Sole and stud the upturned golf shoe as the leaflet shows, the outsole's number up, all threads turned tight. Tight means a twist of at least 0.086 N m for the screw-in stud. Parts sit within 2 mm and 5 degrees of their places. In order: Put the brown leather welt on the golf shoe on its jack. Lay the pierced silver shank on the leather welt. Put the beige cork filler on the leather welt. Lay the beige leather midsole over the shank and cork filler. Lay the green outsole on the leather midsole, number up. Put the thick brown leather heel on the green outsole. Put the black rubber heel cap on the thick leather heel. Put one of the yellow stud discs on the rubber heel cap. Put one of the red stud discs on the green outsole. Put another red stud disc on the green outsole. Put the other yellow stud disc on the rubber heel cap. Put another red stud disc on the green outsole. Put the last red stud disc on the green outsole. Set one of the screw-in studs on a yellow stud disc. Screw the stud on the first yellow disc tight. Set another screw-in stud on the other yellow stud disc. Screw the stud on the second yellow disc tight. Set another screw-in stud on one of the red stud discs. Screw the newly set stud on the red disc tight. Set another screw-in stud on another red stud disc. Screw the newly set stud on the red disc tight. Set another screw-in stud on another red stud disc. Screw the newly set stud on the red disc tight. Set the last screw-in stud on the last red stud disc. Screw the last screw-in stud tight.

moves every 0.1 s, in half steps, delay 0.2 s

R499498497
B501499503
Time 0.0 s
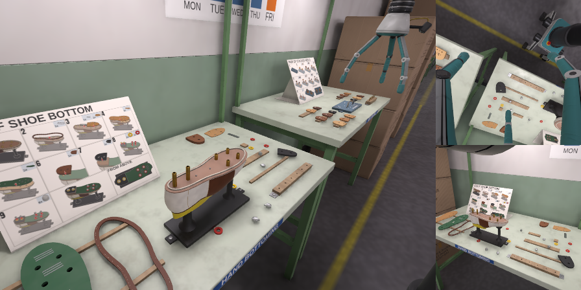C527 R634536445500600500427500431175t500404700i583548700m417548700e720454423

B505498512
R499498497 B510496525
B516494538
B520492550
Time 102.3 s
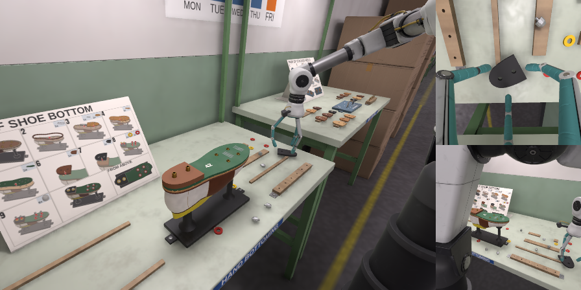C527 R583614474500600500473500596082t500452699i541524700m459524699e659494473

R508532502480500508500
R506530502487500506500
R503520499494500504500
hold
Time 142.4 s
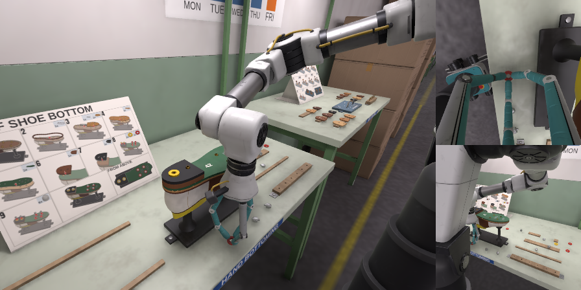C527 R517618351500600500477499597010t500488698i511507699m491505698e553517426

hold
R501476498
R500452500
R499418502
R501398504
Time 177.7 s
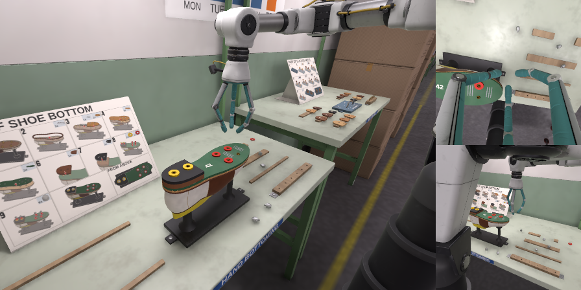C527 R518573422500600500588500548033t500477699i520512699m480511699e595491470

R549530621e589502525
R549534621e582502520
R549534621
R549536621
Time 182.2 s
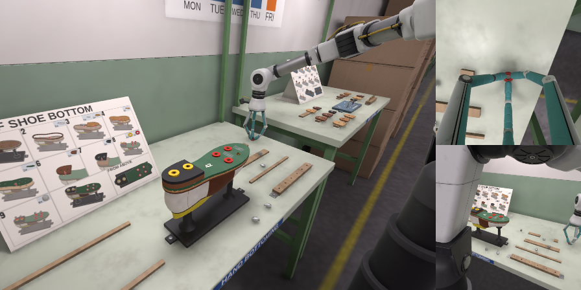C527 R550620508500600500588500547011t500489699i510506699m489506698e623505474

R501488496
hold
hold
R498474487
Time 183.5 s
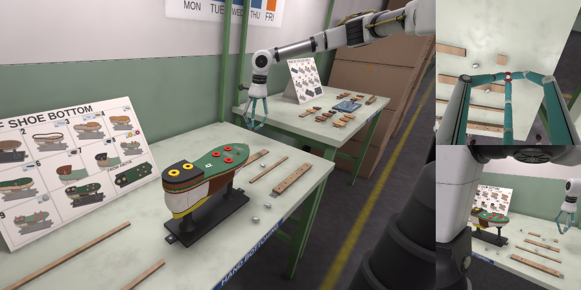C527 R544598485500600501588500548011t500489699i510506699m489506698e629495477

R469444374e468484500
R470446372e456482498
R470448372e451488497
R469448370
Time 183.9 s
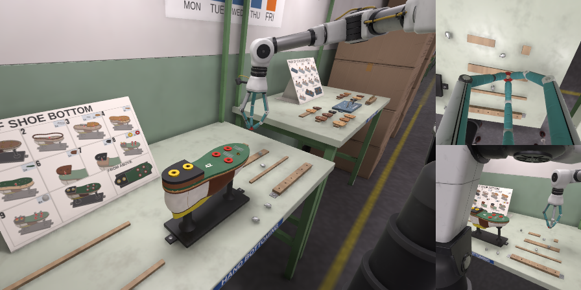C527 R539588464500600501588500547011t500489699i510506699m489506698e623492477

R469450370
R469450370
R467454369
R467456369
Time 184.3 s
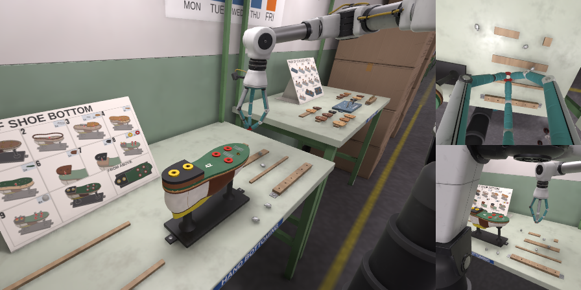C527 R534580445500600501588500547011t500489699i510506699m489506698e616491476

R467458369
R467460367
R468466365e405490463
R468476365
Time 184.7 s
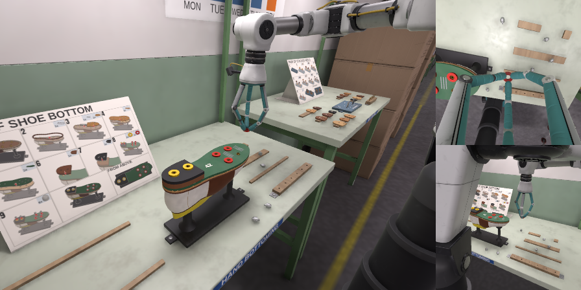C527 R529573423500600500588500547011t500489699i510506699m489506698e601490472

R470492372
R473510384
R481530416
R491540451
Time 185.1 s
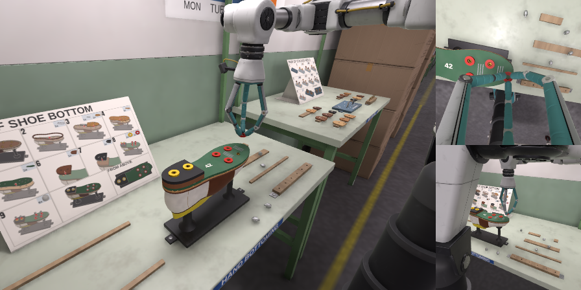C527 R523569401500600500588500547011t500489699i510506699m489506698e583489464

R498534480
hold
hold
hold
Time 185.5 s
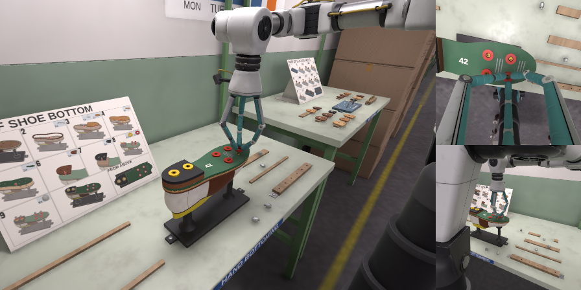C527 R520575390500600500588499547011t500489699i510506699m489506698e575493459

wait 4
R501500496
hold
hold
R499500497
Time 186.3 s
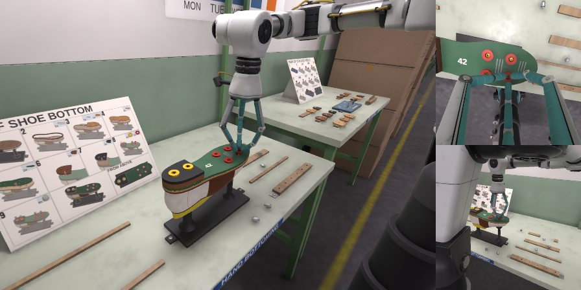C527 R520575390500600500588500547011t500489699i510506699m489506698e575493459

R499502497
R499506497
R501508498
R501506498
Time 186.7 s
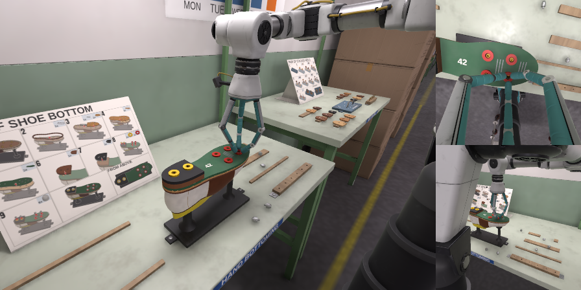C527 R520576390500600500588500547011t500489699i510506699m489506698e575494459

R501506498
Rt500499499i499500499m501499499
Rt500493500i505503500m495503501
Rt500489501i509505501m492505501
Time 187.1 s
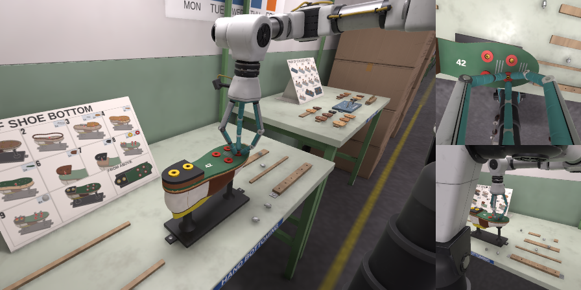C527 R520577390500600500588500547011t500489699i510506699m489506698e575494459

Rt500489502i510505502m491505502
Ri506503501
hold
Ri501501500
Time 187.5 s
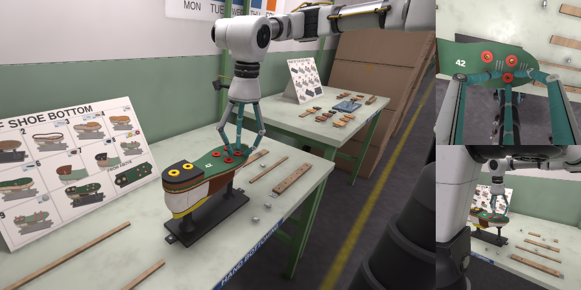C527 R520578390500600500588500547031t500478700i519511699m481511699e575494458

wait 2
R507478492500506500500t500498500i502501500m498502500
R514460483500516500500
R525454468500538500500
R536466453500560500500
R543484447500576500500
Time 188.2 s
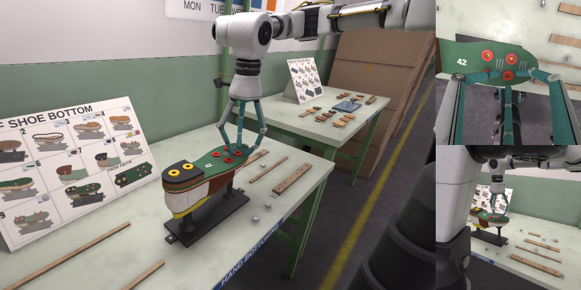C527 R521574389500600500590500543037t500475700i522512700m479513700e575493459

R543500445500582500500e485508487
R540512450500584500500
R536522453500586500500
R531532462501586498500
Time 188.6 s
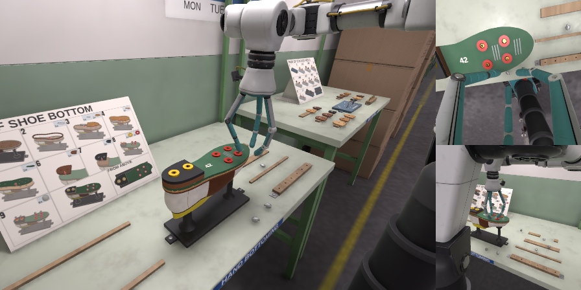C527 R527571382500600500600501507037t500475700i522512700m479513700e573493457

R528542467501586498500
R521548473500586500500
R518554476500586500500
R514558482500588500500
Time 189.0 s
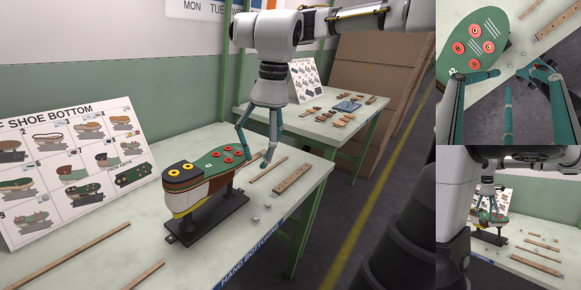C527 R533576375500600500591500458037t500475700i522512700m479513700e570498454

R514566483500586500500
R511578485500580500500e513556492
R511592485500568500500e514560488
R508604488500546500500e515560486
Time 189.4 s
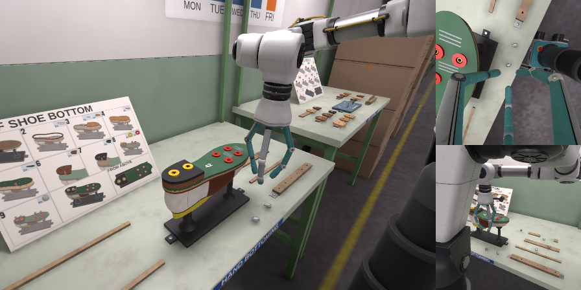C527 R536588372500600500553500415037t500475700i522512700m479513700e571509452

R507612492e517560487
R504600493
R504578495
R501546496
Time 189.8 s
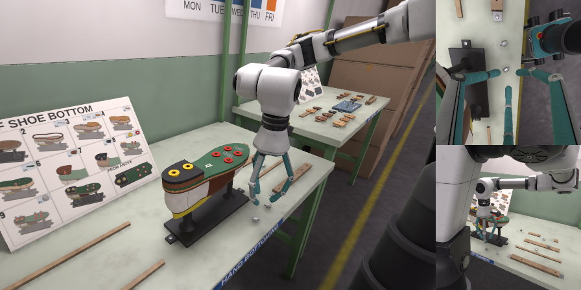C527 R537604370501600500530500405037t500475700i522512700m479513700e573517449

hold
hold
hold
R503498499
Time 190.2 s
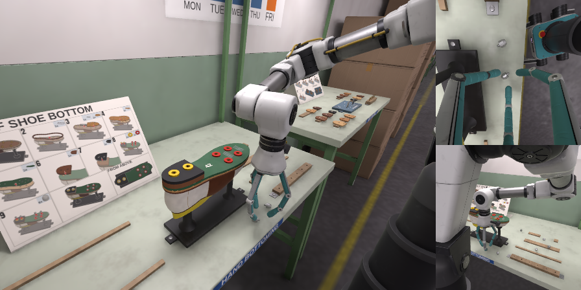C527 R537614370500600500530500405037t500475700i522512700m479513700e574522448

R501500498t500504500i497499500m503498500
R496506499500490500500t500506500i495497500m505497500
R492514498500480500500
R490520497500478500500t500505498i494496498m506496498
R492524498501484503500t500501500i499500500m501499500
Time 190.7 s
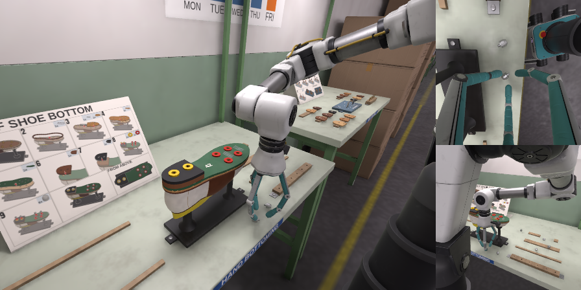C527 R537615370500600500532500405029t500479700i518511700m482511700e574522448

R496528499
R501528498t500498501i502501501m498501501
R501518498500500500500
R501508498
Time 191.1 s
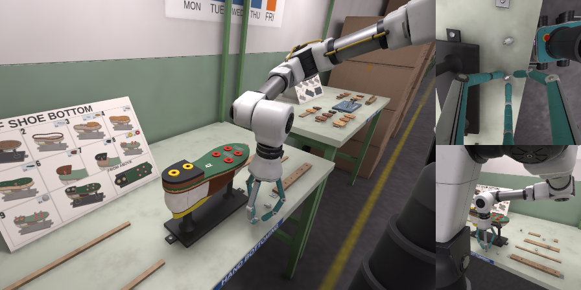C527 R535619370500600500541500409024t500481700i516510699m484509699e573523447

hold
Rt500503500i498499500m502499500
Rt500505500i493496500m504498500
Rt500505500i491495500
Rt500505500i496498500m504498500
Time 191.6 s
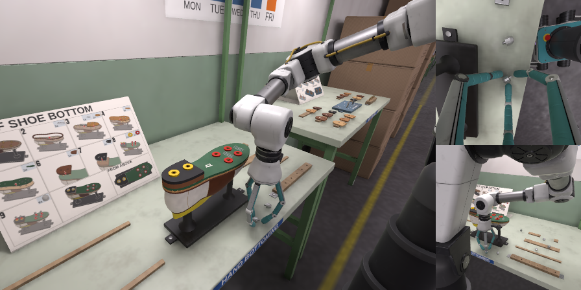C527 R535621370500600500541500409023t500482700i516509699m484509699e574525446

Rt500505500i496498500m504497500
Rt500504498i497498498m505497498
Rt500505498i493496497m507495497
hold
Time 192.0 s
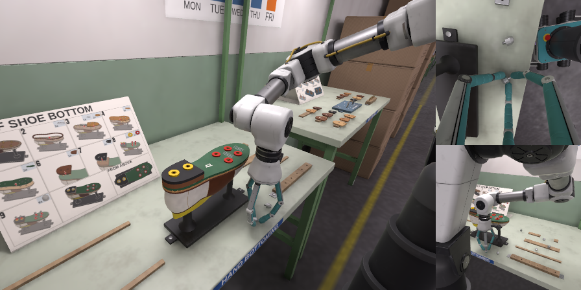C527 R535621370500600500541500409015t500486700i511506700m487508700e574525446

Ri495497498
Rt500503499i497498499m504497499
hold
hold
R505498497500516500500m504496498
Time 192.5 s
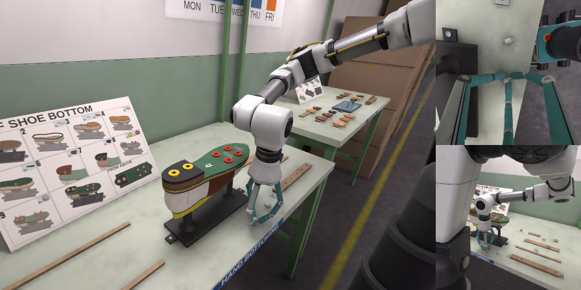C527 R535621370500600500541500409013t500486699i510506699m488508699e574525446

R509498497500532500500
R512498495500542500500e513510504
R509500497500540500500t500503499i498499499m504497499
R506500496500526500500t500501500i499500500m501499500
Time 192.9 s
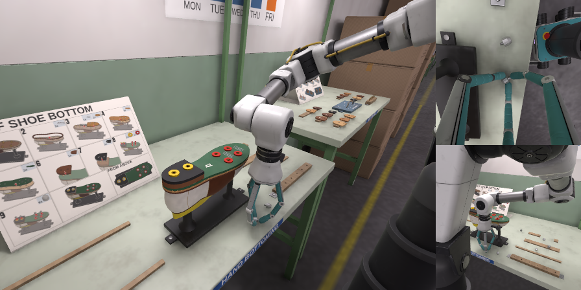C527 R536621370500600500530500405014t500486699i510505699m487507699e575526447

R503500497t500499500i501500500m499500500
Rt500498500i501501500m499501500
Rt500498500i502501500m498501500
Rt500497500i502501500m497501500
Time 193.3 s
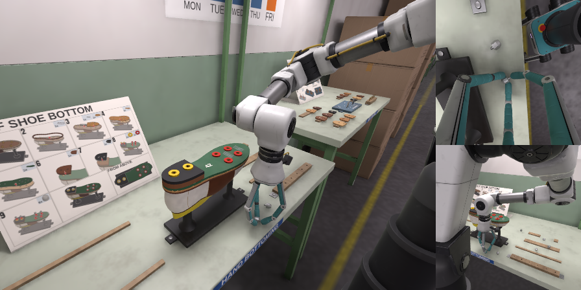C527 R537621370500600500516500401015t500486699i510506699m487508699e576527447

Rt500494500i507504500m494503500
Rt500493500i508504500m494504500
Rt500493501i508505501m494504501
Ri506503501m496503501
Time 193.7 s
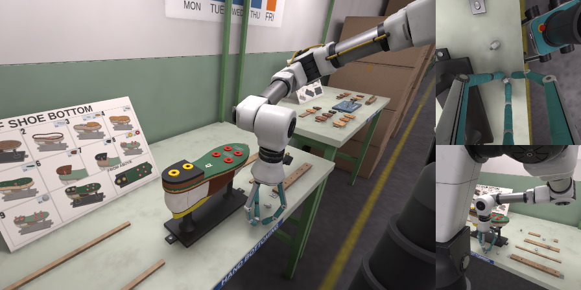C527 R537621370500600500516500401021t500482699i513507699m484509699e576527447

R501498498t500498501i503502501m499501501
R501488498t500503499i496498499m504498499
R501480498t500506498i492495498m507496498
R501472498i492495498m507496498
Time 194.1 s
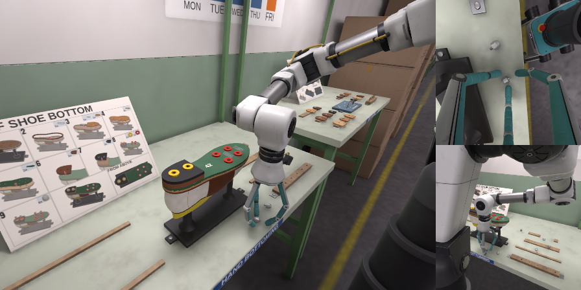C527 R537621370500600500516500401034t500477700i520511699m480512699e576527447

R501472498t500499501i502501501m498501501
R501478498
hold
hold
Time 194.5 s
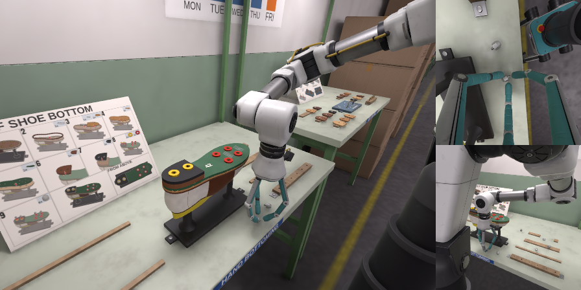C527 R538618370500600500516500401020t500482698i513507698m486509698e576525447

Ri501501500
hold
R501496496t500497500i502502500m498501500
R504488495502488501500t500495500i503502500m497502500
R508478490501476503500t500496500i503502500
R514474483503456503500m498501500
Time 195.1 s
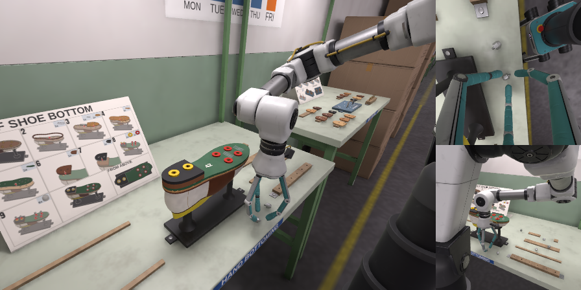C527 R537616370500600500516500401031t500479700i519511699m481511699e576525448

R520476477503442505500
R523480476504432506500e476470496
R519486481506426506500
R503490499507424504500
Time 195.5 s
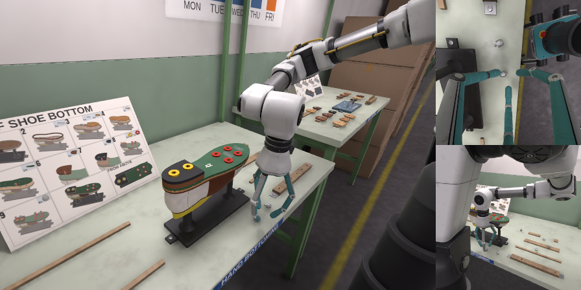C527 R539613368498600501537501407038t500475700i522513700m478513700e574522447

R489496513507424504500
R479500525508428502500
R477504526508434502500
R481512521508446502500e495472509
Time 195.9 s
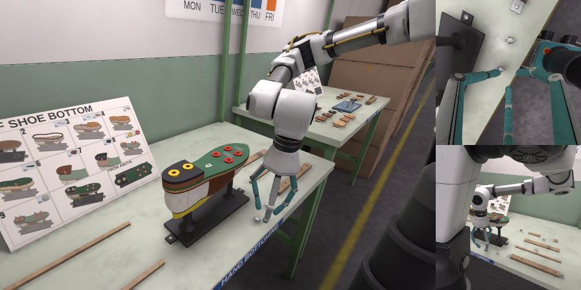C527 R540611367494600502573506432038t500475700i522513700m478513700e570517447

R484518516506460502500
R491516508
R497508503502490501500
hold
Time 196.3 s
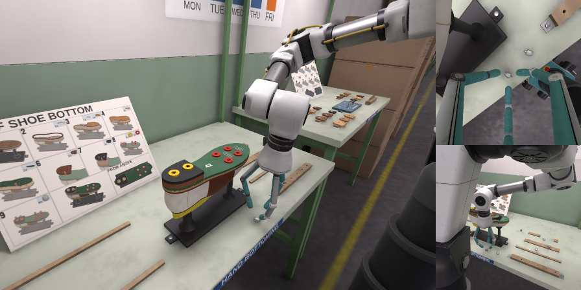C527 R536613372491600504592510462038t500475700i522513700m478513700e568512448

hold
hold
R501474498
R501450498
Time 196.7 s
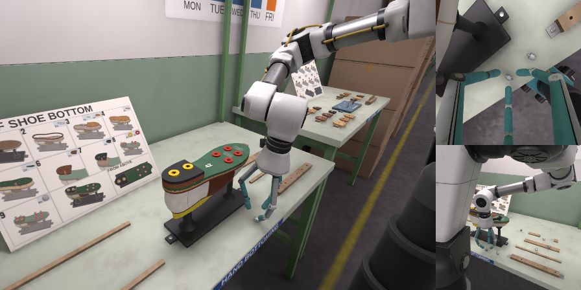C527 R536614372491599504593510465038t500475700i522513700m478513700e568512448

R499426496
R502420494
R508432490
R514454483500504500500
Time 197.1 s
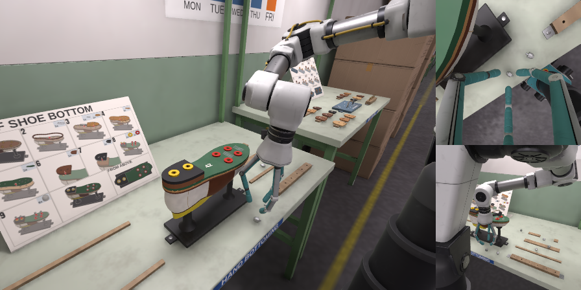C527 R536606372491599504593510465038t500475700i522513700m478513700e568509449

R514492483496528499500e501504498
R509520486492554498500
R504536493491574495500
R501538496491582495500
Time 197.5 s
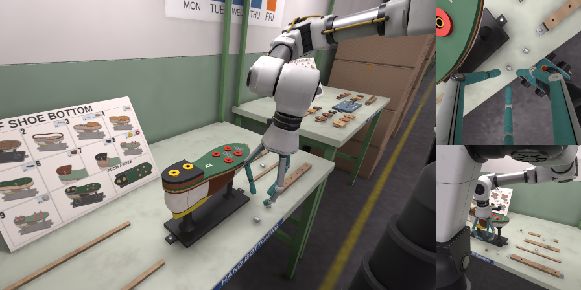C527 R538600370491600504590510457038t500475700i522513700m478513700e567505450

R501534498493586496500
R501532498493586496500
R501532498496584494500e521542499
R501532498496580494500e520538498
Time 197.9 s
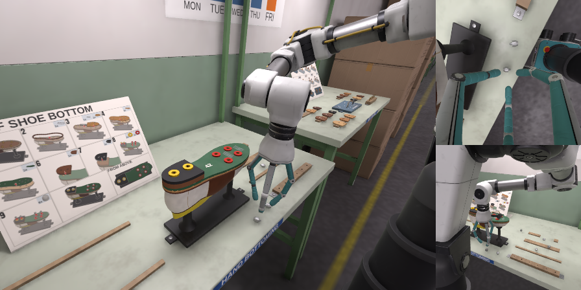C527 R538606369496600502560504420038t500475700i522513700m478513700e571513449

R499532497497566495500
R499530497499548497500
R501522498499526497500
R501510498500512500500
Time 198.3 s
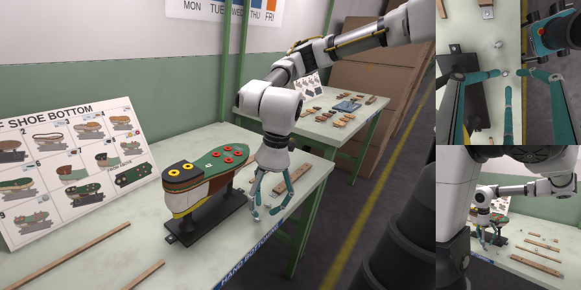C527 R538612369500600500519500402038t500475700i522513700m478513700e574520448

hold
hold
hold
R496512499500492500500t500503500i498498500m502498500
R489528501500488500500t500505500i496497500m504497500
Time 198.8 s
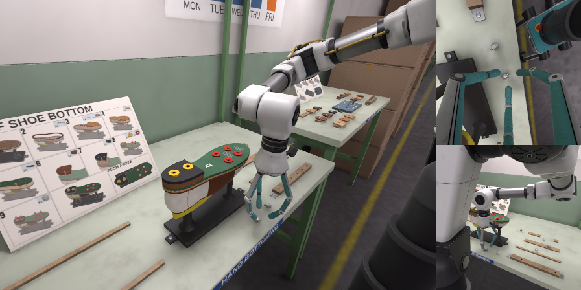C527 R538614369500600500511500401038t500475700i522513700m478513700e575523448

R489538501500488500500t500505500m504497500
R494538498t500502499i497499499m503499499
R501526498t500506498i493496498m507496498
Rt500502499i498499499m503499499
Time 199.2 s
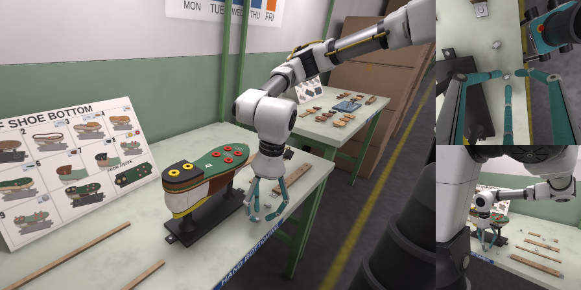C527 R536619370500600500517500401028t500480700i518510699m482510699e575525447

R501502498t500505499i494497499m506497499
Rt500499501i501501501m499501501
Rt500504501i496498501m501499501
Rt500507501i499499501m501499501
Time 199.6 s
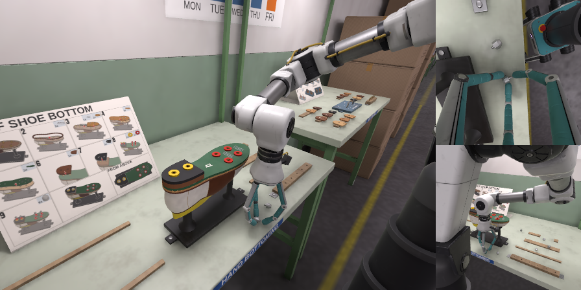C527 R537621370500600500517500401020t500483698i514508698m486508698e575526446

Rt500503501i497498501m503498501
Ri499499500m501499500
Rt500503498i493496497m506495497
Rt500505498m507496497
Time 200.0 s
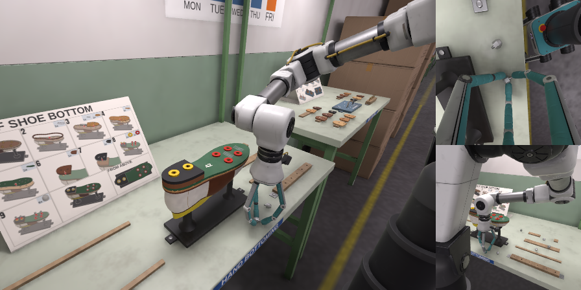C527 R537621370500600500517500401016t500486700i513508700m487508700e575526446

Rt500507497i492496497m508495497
Rt500506499i495497499m506497499
Rt500505499
hold
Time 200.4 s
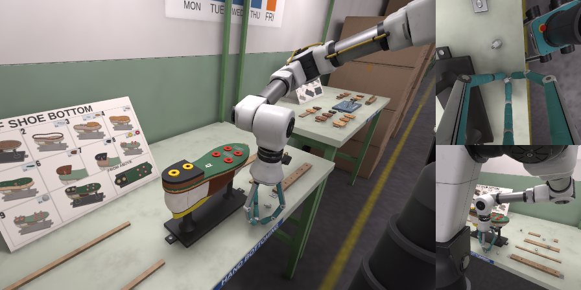C527 R537621370500600500517500401014t500487699i511507699m488508699e575526446

Rm505496498
hold
R507500498
R516500497t500504499i496498499m504497499
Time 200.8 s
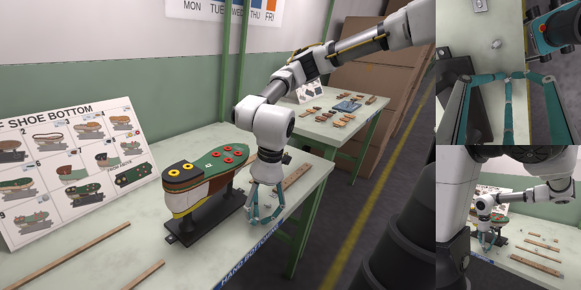C527 R537621370500600500517500401014t500487700i511507699m488508700e575526446

Rt500501500i499499500m502499500
Rt500499500i501500500m500501500
Rt500499500i502501500m499501500
Rt500498500i502501500m499501500
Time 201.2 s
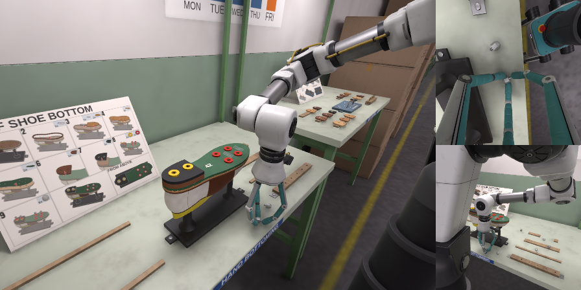C527 R538621370500600500517500401015t500486700i511507700m487508700e576526447

Rt500497500i503502500m498502500
Rt500493500i506503500m495503500
Rt500492500i507504500m493504500
Rt500493500i507504500m493503500
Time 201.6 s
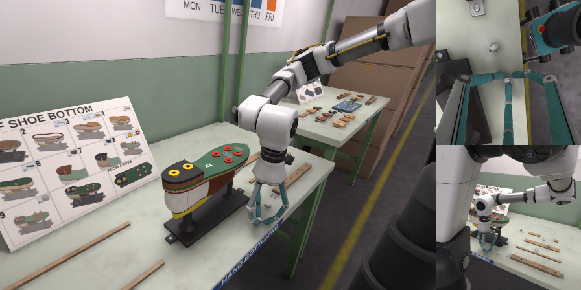C527 R538621370500600500517500401018t500484700i513508699m486508699e576526447

Rm495502500
R501496498
R501488498t500501500i500499500m501500500
R501478498t500506498i493496498m507496498
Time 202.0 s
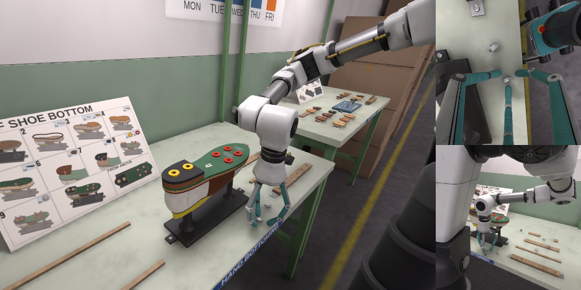C527 R538621370500600500517500401034t500477699i520512699m479512699e576526447

R501472498m508496498
R501472498t500501501i500500501m500500501
R501480498t500499501i500500501m500500501
Rt500497502i503502502m497502502
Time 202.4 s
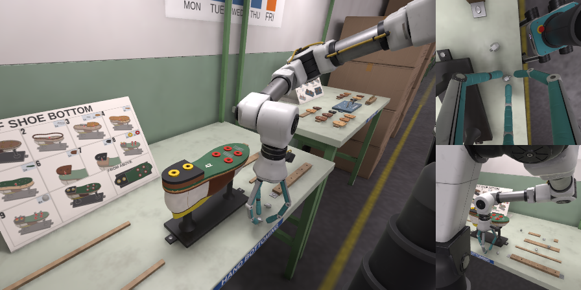C527 R538619370500600500517500401024t500481698i515509698m484509698e576525448

Rt500499500
hold
Rm499500500
R503496497500498500500t500498500i503501500m497501500
R504486493500488500500t500496500i504502500m496502500
